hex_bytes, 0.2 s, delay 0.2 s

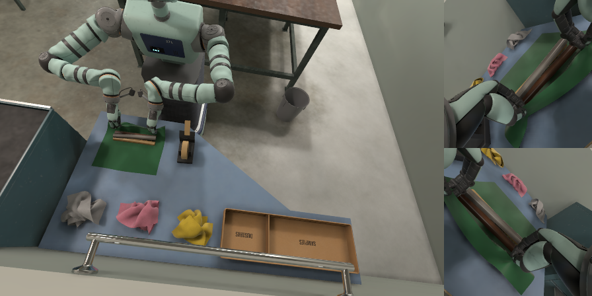R -385 844 507, -1 100 0, -12 0 -99, 0, tips 11 42 100, 17 45 104, 3 48 104. L -224 844 488, 0 100 0, 12 0 99, 0, tips 14 -36 102, 18 -46 105, 4 -44 103. Base. Camera 875, 10 90 43, 99 -11 0

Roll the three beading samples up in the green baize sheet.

7F980A7D288980081BFFF8008008008008008008008008008067F37DF78081C801FFF800800800800800800800800800800800800
